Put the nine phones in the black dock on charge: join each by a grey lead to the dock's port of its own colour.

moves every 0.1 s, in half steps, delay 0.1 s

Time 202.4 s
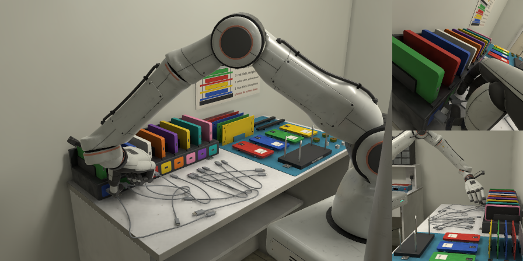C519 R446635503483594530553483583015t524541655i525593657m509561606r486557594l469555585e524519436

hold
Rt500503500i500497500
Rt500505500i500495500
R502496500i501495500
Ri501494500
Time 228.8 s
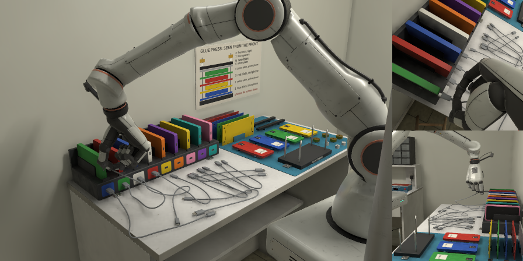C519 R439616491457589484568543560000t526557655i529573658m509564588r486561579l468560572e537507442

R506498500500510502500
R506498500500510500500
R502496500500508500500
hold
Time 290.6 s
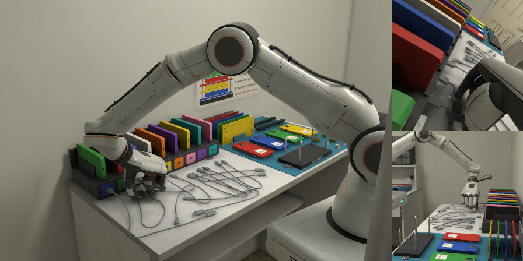C519 R461643501497600509580497561000t524551654i526579656m509562594r486558584l470558576e522524444

R509490493
R509486493t501506498m500502498r500502498l500501498
R506488495
hold
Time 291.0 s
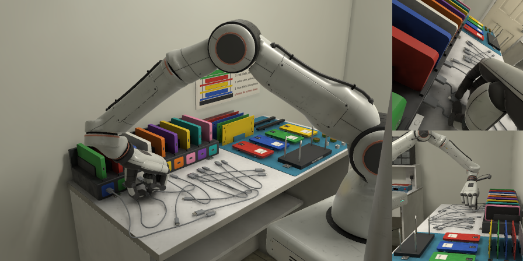C519 R462642500497600509580497561000t524551654i526579657m509562590r486559580l469559573e523523443

R502496498
Rm500500499r499501499
hold
Rt501509496i501492495m500500501r500501501
Rt502517491i503484490m500500503r500500502l501499502
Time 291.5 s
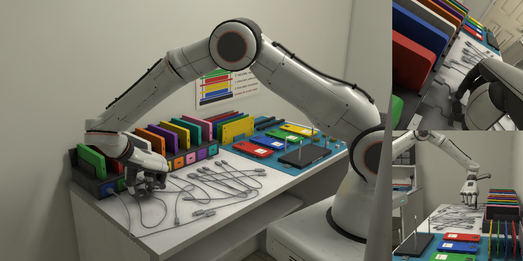C519 R463641500497600509580497561000t524551655i526579657m509564589r485560579l469560572e523522443

Rt504526485i505476483
Rt504528484i506474482m499500500l501500500
Rt505529484i506473482m500500498r500501499
Rr500501498
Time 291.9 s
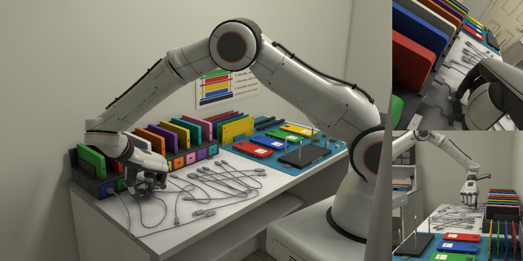C519 R463641500497600509580497561000t524551654i526579657m509564591r486560581l469559574e523522443

Rt505529483l500500499
Ri506473481
hold
hold
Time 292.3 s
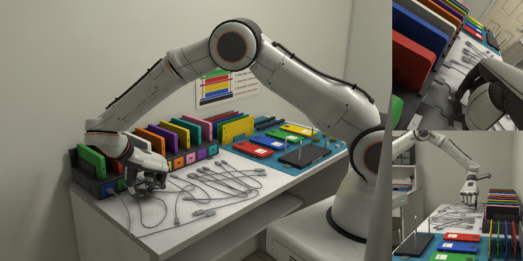C519 R463641500497600509580497561000t524552655i526579657m509564590r486561580l469559573e523522443

R506494495
R511490491
R511484489
R509480491500500502500
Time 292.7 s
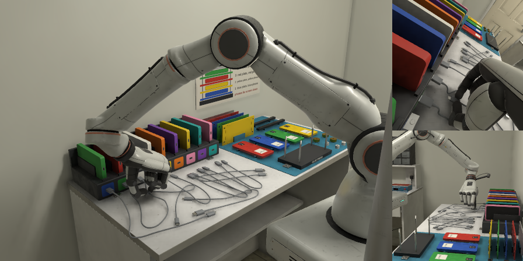C519 R464640499497600509580497561000t524552655i526579657m509564590r486561580l469559573e524521442

R507478493495500508500
R506478495489500515500
R502472498486498523500
R498468498484496529500
